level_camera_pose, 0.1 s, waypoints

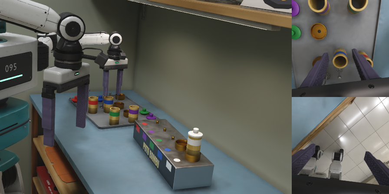R -164 376 879, 0 100 0, -38 0 -92, 128. L -113 524 1734, 0 100 0, -78 0 -62, 61. Base. Camera 637, 3 29 96, 100 -9 0
R459594470500600500462500408128 L472631683500600500422500438061 B500500500

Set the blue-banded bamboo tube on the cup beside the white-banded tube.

R459594469 L468632690500600500422500437061
